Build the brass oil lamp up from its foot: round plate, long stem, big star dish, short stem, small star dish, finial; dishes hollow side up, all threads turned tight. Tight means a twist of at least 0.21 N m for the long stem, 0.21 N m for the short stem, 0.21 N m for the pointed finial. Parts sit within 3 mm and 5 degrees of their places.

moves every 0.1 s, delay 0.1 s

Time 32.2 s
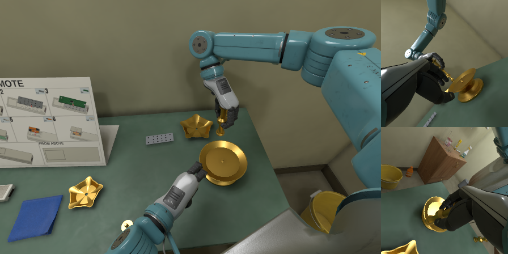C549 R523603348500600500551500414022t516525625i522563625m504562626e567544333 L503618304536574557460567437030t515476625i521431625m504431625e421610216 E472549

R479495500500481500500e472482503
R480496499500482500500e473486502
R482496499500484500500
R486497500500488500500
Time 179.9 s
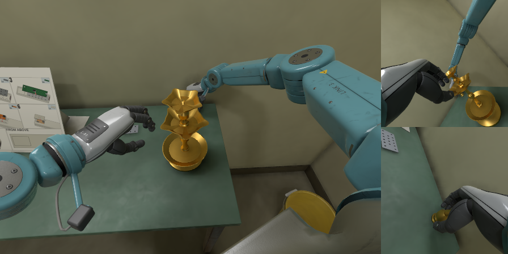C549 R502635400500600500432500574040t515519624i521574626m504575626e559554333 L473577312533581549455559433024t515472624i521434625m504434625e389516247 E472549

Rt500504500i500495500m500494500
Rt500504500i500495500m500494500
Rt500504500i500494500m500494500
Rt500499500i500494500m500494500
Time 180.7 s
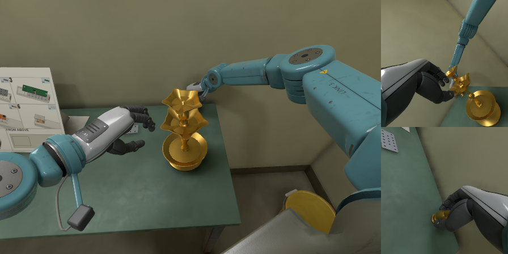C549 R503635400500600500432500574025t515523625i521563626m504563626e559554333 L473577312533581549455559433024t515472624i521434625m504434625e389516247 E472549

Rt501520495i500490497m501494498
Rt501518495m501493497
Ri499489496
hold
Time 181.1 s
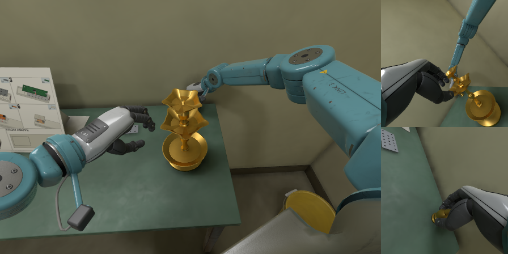C549 R503635400500600500432500574022t516526624i522563625m504564626e559554333 L473577312533581549455559433024t515472624i521434625m504434625e389516247 E472549

hold
R500487500t500512497i499493498m500494498
R499474499
R499466497501496500500t500513497e512476502
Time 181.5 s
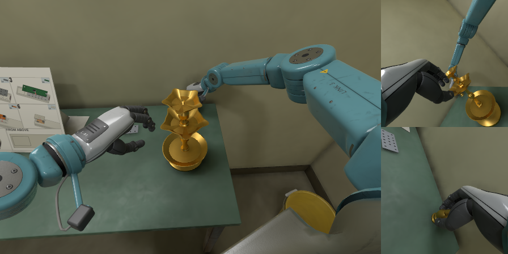C549 R503634400500600500432500574022t516526624i521563625m504564626e560553333 L473577312533581549455559433024t515472624i521434625m504434625e389516247 E472549

R500465494501491499500i500492498e514478500
R499466491501486499500t501515496i500491497e516484499
R498470488502483499500t501517496i499490497m501493498
R498472487503481499500t501518495i499489497m501493497
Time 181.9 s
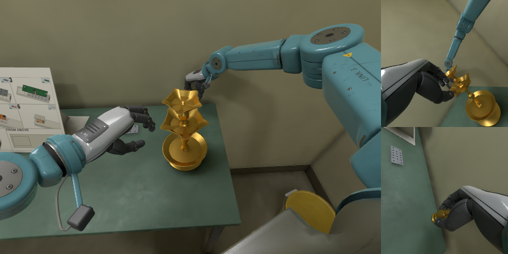C549 R502619397500600502424499565022t515526624i521563625m504564626e566544333 L473577312533581549455559433024t515472624i521434625m504434625e389516247 E472549

R498472487503481499500
R498472487502481499500m500492497
R498473487502481499500
R499473487502481499500
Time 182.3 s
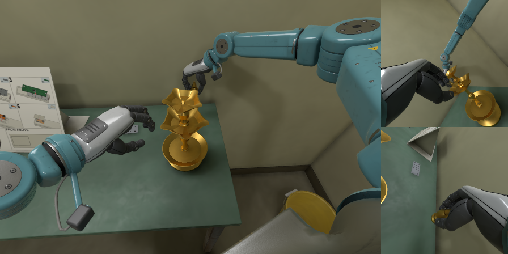C549 R501607392501600506409498541022t515526624i521563626m504564626e572541332 L473577312533581549455559433024t515472624i521434625m504434625e389516247 E472549

R498473487502481499500
R498473487503481499500e503491499
R498473487503481499500e502491499
R498473487502481499500e499491500
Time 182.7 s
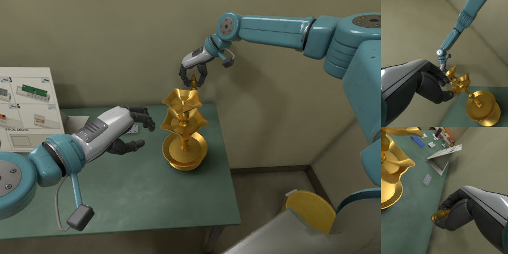C549 R501596387500599511401498514022t515526624i521563626m504564626e575538331 L473577312533581549455559433024t515472624i521434625m504434625e389516247 E472549

R499474488502481499500e498492500
R498475488502481499500e496493501
R498477487502481499500e494493502
R498478487502481499500e493492502
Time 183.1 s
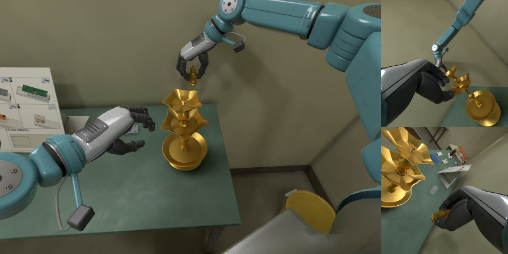C549 R500585381498599514401500486022t515526624i521563626m504564626e574535331 L473577312533581549455559433024t515472624i521434625m504434625e389516247 E472549

R499478488502482498500
R499480488501482498500
R498481487501481499500
R498482487501481499500
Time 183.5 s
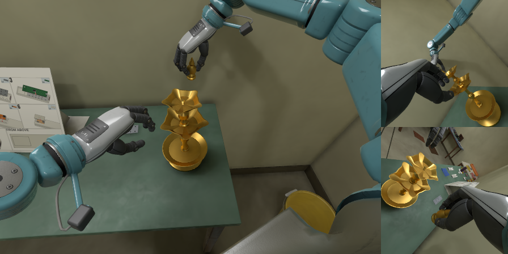C549 R499576376495599516409502459022t515526624i521563626m504564626e571532331 L473577312533581549455559433024t515472624i521434625m504434625e389516247 E472549

R499483487501481498500
R499484488500481498500
R498486488500481498500
R498487488500481498500
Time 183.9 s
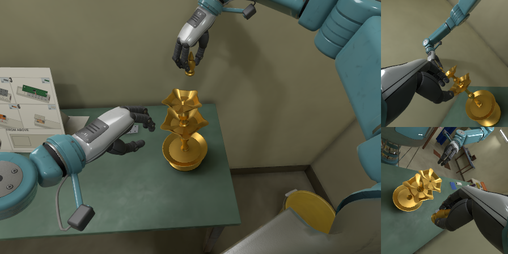C549 R498569371492598516424505435022t515526624i521563626m504564626e566530332 L473577312533581549455559433024t515472624i521434625m504434625e389516247 E472549

R498488488500481498500e486492500
R498489488500481498500e485491500
R499490488500481498500e486494500
R498491488500481498500e486494499
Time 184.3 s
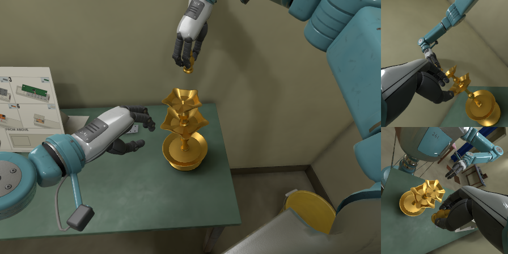C549 R498563365491599514446507416022t515526624i521563626m504564626e560526332 L473577312533581549455559433024t515472624i521434625m504434625e389516247 E472549

R498493487500481498500
R498494488499482497500
R498495488499482497500
R498496488499481497500
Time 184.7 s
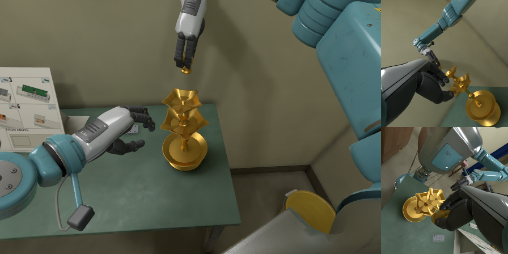C549 R497560360490599511471507404022t515526624i521563626m504564626e554524333 L473577312533581549455559433024t515472624i521434625m504434625e389516247 E472549

R498497488499481497500
R498498488499481497500e486493498
R498498488499481497500e488486496
R498498488499481497500e488480494 Le501500500
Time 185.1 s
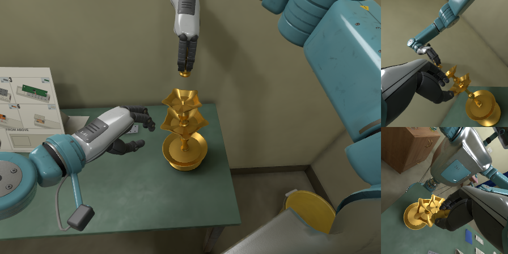C549 R496559355492599507500507400022t515526624i521563626m504564626e548523332 L473577312533581549455559433024t515472624i521434625m504434625e389516247 E472549

R498498488499481497500e487477491
R498498488499482497500e486477491
R498498488499482497500e486477489
R498498487499481497500e486480489
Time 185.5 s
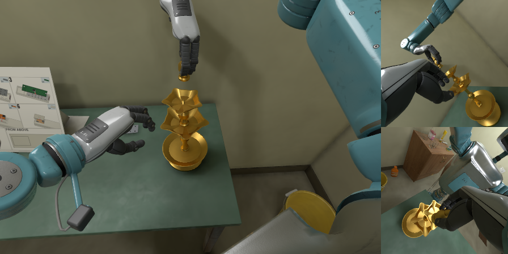C549 R495559349495600503528505404022t515526624i521563626m504564626e542514329 L473577312533581549455559433024t515472624i521434625m504434625e389516247 E472549

R498499487499481497500e486483490
R497499488499481497500e487486490 L500500500
R498501489499483498500e489489492
R499505492499487498500e493496496
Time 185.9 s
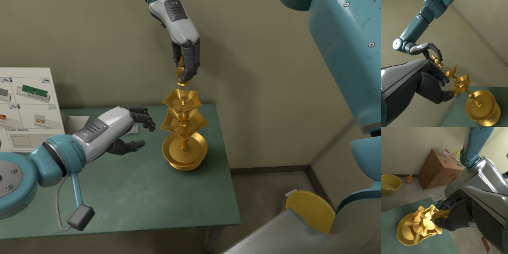C549 R494558344498600501553502415022t515526624i521563626m504564626e536507325 L473577312533581549455559433024t515472624i521434625m504434625e389516247 E472549

R499509495499492499500
R499507498
R500503499500499500500e502504503
Re502504503
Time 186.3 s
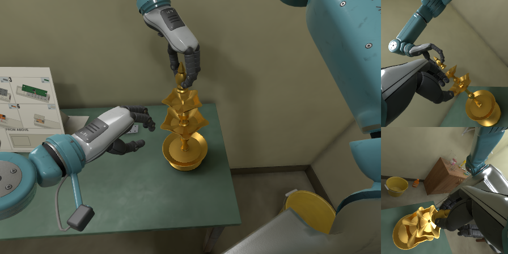C549 R494561341500600500564500423022t515526624i521563626m504564626e534506324 L473577312533581549455559433024t515472624i521434625m504434625e389516247 E472549

hold
hold
hold
R500506500
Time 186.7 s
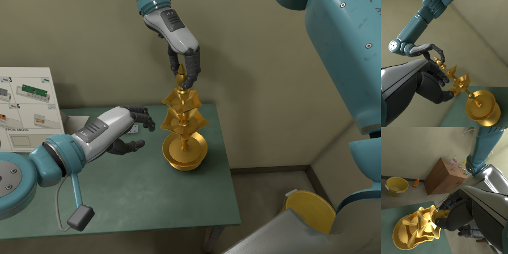C549 R494561341500600500565500424022t515526624i521563626m504564626e535507324 L473577312533581549455559433024t515472624i521434625m504434625e389516247 E472549

R500512500
R500514500
R500511500
hold
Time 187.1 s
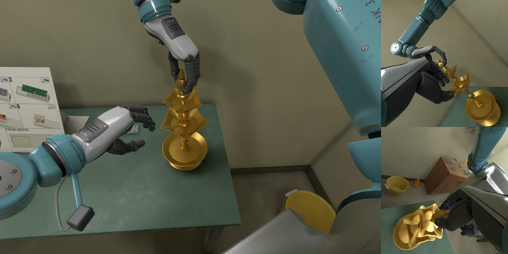C549 R494565341500600500564500424022t515526624i521563626m504564626e535509325 L473577312533581549455559433024t515472624i521434625m504434625e389516247 E472549

R501501500
hold
R500500500
hold
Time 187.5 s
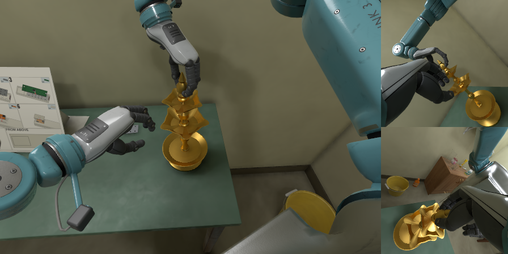C549 R494567341500600500564500424022t515526624i521563626m504564626e536510326 L473577312533581549455559433024t515472624i521434625m504434625e389516247 E472549

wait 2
R500502499
R500504499
R500504499
R500502499
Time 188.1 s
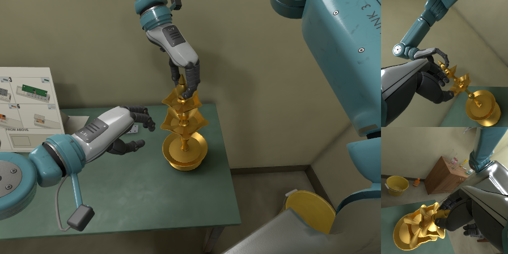C549 R494568341500600500564500424022t515526624i521563626m504564626e536510326 L473577312533581549455559433024t515472624i521434625m504434625e389516247 E472549

R500501499
R501501500
R500501501
Re501506503
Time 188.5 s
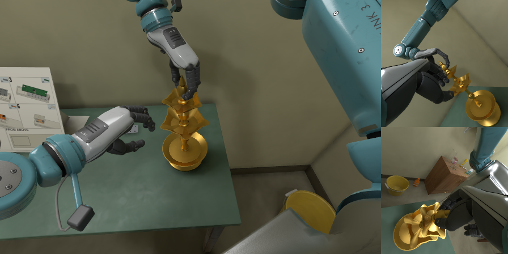C549 R494569341500600500564500423022t515526624i521563626m504564626e536510326 L473577312533581549455559433024t515472624i521434625m504434625e389516247 E472549

R499501500
hold
R500503499
R500504499
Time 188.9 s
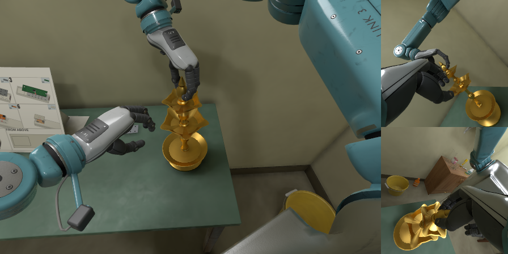C549 R494570341500600500564500424022t515526624i521563626m504564626e536512327 L473577312533581549455559433024t515472624i521434625m504434625e389516247 E472549

hold
hold
R499502500t500521494i499487495m501492496 L495506489500499500500
R499502500500503500500t501529490i499482493m501489495 L492515480501497500500
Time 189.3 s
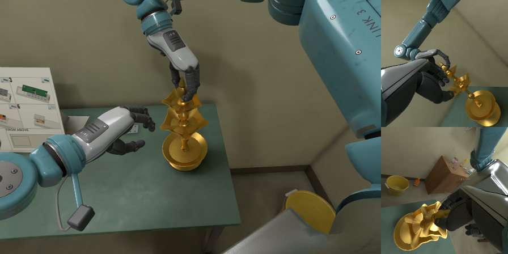C549 R494570341500600500564500423022t516526624i521562625m504563626e536513327 L473577311533581549455559433024t515472624i521434625m504434625e389516247 E472549

R499502500500521500500t502530489 L498530484502495499500
R499502499500542500500i499482493 L507545495503493498500
R499502499500552501500 L515553505503491498500
R499502499500554501500e542510508 L517554510503491499500
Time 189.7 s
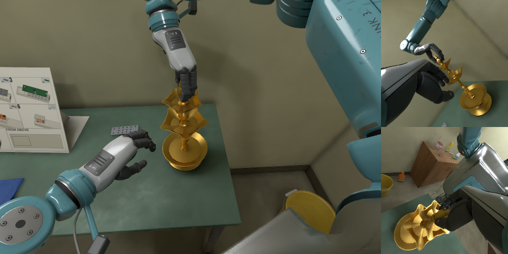C549 R494571341500600500530500404021t516527624i522562625m504563625e540514329 L474592307530579554462562431024t515472624i521434625m504434625e388528250 E472549

R499502499500554500500e550516506 L519552513503491499500e525564521
R498502500500555500500e553516502 L519550515503491498500e522572506
R498502500500555501500 L518544516503492498500e521565498
R498502501500554501500 L515536517503494499500e522547499
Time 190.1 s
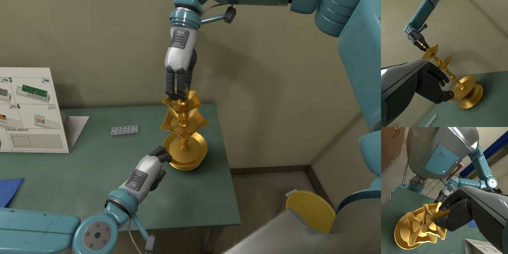C549 R494571341501600501453501412021t515527624i522562625m504563625e560519331 L481614313524576561472565429024t515472624i521434625m504434625e397556259 E472549

R498502501500554501500 L512525520e519530500
R498502501500554501500 L509517522e514522498
R499502502500552501500 L507514519e510519496
R499502502500549501500 L505513515t500499500i500501500m500501500e508518495
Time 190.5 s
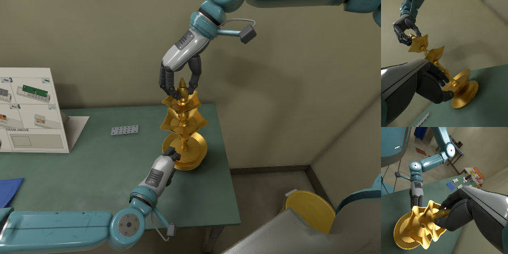C549 R493571341501600500404501470021t515527624i522562625m504563625e579516325 L486624321522574563475567430024t515472624i521434625m504434625e405572258 E472549

R499502502500544501500 L502509509t500495500i500505500m500505500e505514495
R499502502500538501500 L500505504e501509495
R500502502500535500500e491469485 L499503501t500501500i500506500m500505500e500506496
R500502502500535500500e490479491 L499502500500499500500i500506500m500505500e500505496
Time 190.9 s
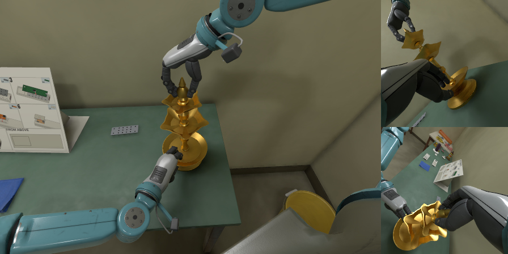C549 R493571341500600500405500531021t515527624i522562625m504563625e583503317 L488628324522574563475567430017t515470625i521438626m504438625e407578256 E472549

R500502502500536500500e490491499 L500502500t500502500i500506500m500505500e500505496
R500502502500537500500e489501506 L500502500i500506500m500505500e499506496
R500502502500541500500e484508512 L499503499i500506500m500505500
R500502503501548500500e474511518 L500503499i500505500m500505500
